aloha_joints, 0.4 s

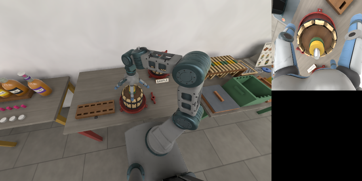R joints 67 -106 16 96 0 68 48, 424 89 214, 0 0 -100, 99 -16 0, 160, tips 0 -93 157, 120 0 142, 0 93 158, -120 0 142. Torso joints 576. Base. Head -12 54. Camera 12 148 758, 58 -12 -81, -21 -98 0
[1.163, -1.845, 0.273, 1.684, 0.001, 1.188, 0.846, 1.00, 0.000, -0.093, 0.157, 0.120, 0.000, 0.142, 0.000, 0.093, 0.158, -0.120, 0.000, 0.142, 0.576, 0.000, 0.000, 0.000, -0.209, 0.942]

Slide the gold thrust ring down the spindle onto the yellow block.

[1.165, -1.843, 0.238, 1.682, 0.001, 1.224, 0.842, 0.88, 0.000, -0.078, 0.158, 0.124, 0.000, 0.138, 0.000, 0.079, 0.158, -0.123, 0.000, 0.139, 0.576, 0.000, 0.000, 0.000, -0.208, 0.942]
